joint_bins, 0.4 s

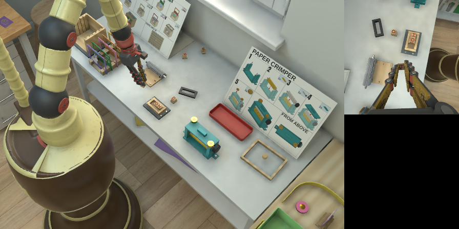R joints -29 33 13 120 -50 22 -37, 465 149 844, 13 -26 -96, -91 -41 -1, 17. Torso joints 258. Camera -84 -877 2254, 32 46 -83, 82 -57 0

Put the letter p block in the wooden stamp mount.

157 123 138 131 121 125 148 0 128
